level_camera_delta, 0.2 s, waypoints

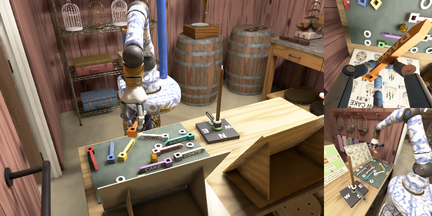R -117 493 771, -3 96 -27, 100 2 -5, 25, tips 0 -13 148, 14 12 148, -26 15 147. Base. Camera 731, -2 48 88, 100 4 0

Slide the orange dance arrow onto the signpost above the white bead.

R537464526500514501485t500514493i496491497m504492497 B500500500
